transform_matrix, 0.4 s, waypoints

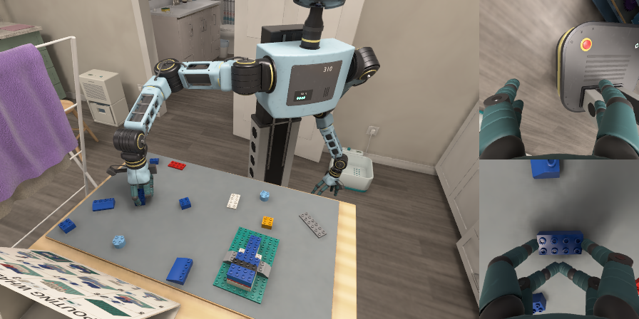R 151 -619 854, 0 0 -100, -98 18 0, 56, tips 19 -35 130, 19 38 131, -19 5 124, -19 -6 124. L 58 268 469, 0 -17 -98, 0 -98 17, 112, tips 19 66 131, 19 -66 131, -19 -66 131, -19 66 131. Base. Camera 828 -550 1499, -73 29 -62, 35 94 3
right matrix: -0.178 -0.984 0.000 0.151 -0.984 0.178 0.001 -0.619 -0.001 0.000 -1.000 0.854; gripper: 0.056; thumb: 0.019 -0.035 0.130; index: 0.019 0.038 0.131; middle: -0.019 0.005 0.124; ring: -0.019 -0.006 0.124
left matrix: 1.000 0.002 -0.001 0.058 0.002 -0.985 -0.175 0.268 -0.001 0.175 -0.985 0.469; gripper: 0.112; thumb: 0.019 0.066 0.131; index: 0.019 -0.066 0.131; middle: -0.019 -0.066 0.131; ring: -0.019 0.066 0.131
base: 0.000 0.000 0.000

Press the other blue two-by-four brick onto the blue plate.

right matrix: -0.133 -0.991 0.002 0.172 -0.991 0.133 0.003 -0.604 -0.003 -0.001 -1.000 0.882; gripper: 0.041; thumb: 0.019 0.001 0.118; index: 0.019 -0.014 0.108; middle: -0.019 -0.011 0.114; ring: -0.019 0.010 0.114
